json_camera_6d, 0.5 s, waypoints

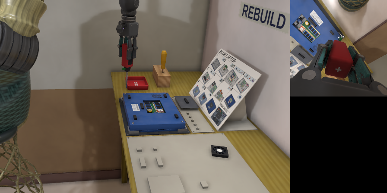R -82 -198 1359, -6 91 40, -70 -33 64, 41. Camera 607, 5 -91 -40
{"arm": {"position": [-0.082, -0.198, 1.359], "rotation": [-0.712, 0.246, -0.657, -0.700, -0.326, 0.636], "gripper": 0.041}}

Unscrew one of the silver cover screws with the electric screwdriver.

{"arm": {"position": [-0.088, -0.178, 1.364], "rotation": [-0.713, 0.246, -0.656, -0.699, -0.326, 0.637], "gripper": 0.032}}
